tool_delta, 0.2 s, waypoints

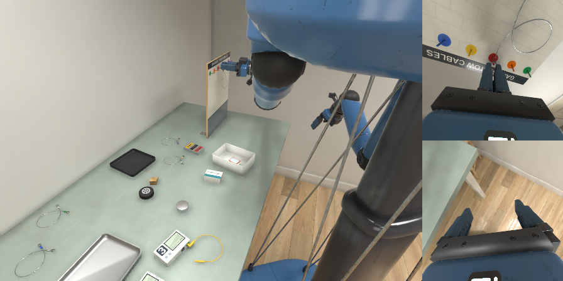R 578 576 1075, -8 85 52, 97 -5 24, 94. L 66 313 1195, -95 0 31, -30 22 -93, 9. Base. Camera 680, 1 53 85, 100 -1 0

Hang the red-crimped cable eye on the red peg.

R500500500 L503500509500500500491 B500500500
